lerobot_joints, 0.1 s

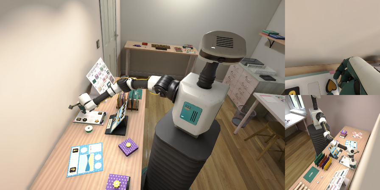R joints -23 68 63 37 -58 91, 175 -796 25, -10 2 -99, -16 -99 0, 18, tips 17 24 106, 17 70 108, 6 44 74, -10 40 66, -21 39 60. Torso joints 385. Base. Camera 642 85 888, -68 -45 -59, -60 80 9
{"j1.pos": -23.0, "j2.pos": 67.7, "j3.pos": 62.9, "j4.pos": 37.5, "j5.pos": -58.2, "j6.pos": 91.5, "grip.pos": 19, "thumb_x.pos": 17.1, "thumb_y.pos": 23.8, "thumb_z.pos": 106.4, "index_x.pos": 16.7, "index_y.pos": 70.4, "index_z.pos": 108.2, "middle_x.pos": 6.4, "middle_y.pos": 43.5, "middle_z.pos": 74.3, "ring_x.pos": -9.8, "ring_y.pos": 40.0, "ring_z.pos": 66.2, "little_x.pos": -21.3, "little_y.pos": 39.3, "little_z.pos": 59.7, "t1.pos": 384.5, "forward.pos": 0.0, "left.pos": 0.0, "turn_left.pos": 0.0}

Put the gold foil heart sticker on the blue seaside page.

{"j1.pos": -20.0, "j2.pos": 65.9, "j3.pos": 59.3, "j4.pos": 36.4, "j5.pos": -58.0, "j6.pos": 89.1, "grip.pos": 19, "thumb_x.pos": 17.0, "thumb_y.pos": 23.8, "thumb_z.pos": 106.4, "index_x.pos": 16.6, "index_y.pos": 70.7, "index_z.pos": 108.7, "middle_x.pos": 6.4, "middle_y.pos": 43.5, "middle_z.pos": 74.4, "ring_x.pos": -9.8, "ring_y.pos": 40.0, "ring_z.pos": 66.0, "little_x.pos": -20.8, "little_y.pos": 39.4, "little_z.pos": 59.2, "t1.pos": 384.6, "forward.pos": -0.1, "left.pos": 0.0, "turn_left.pos": 0.0}
